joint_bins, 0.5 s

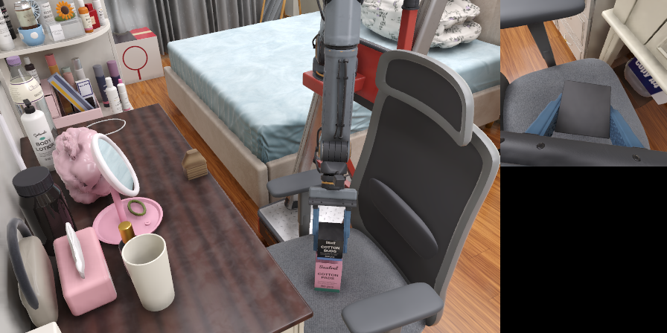R joints -54 46 127 0 -25 0, 403 467 646, 32 44 -84, 81 -59 0, 68. Torso joints 541. Camera 922 1119 1502, -33 -75 -57, -89 44 -6

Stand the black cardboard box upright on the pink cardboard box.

129 132 127 127 125 128 125 128
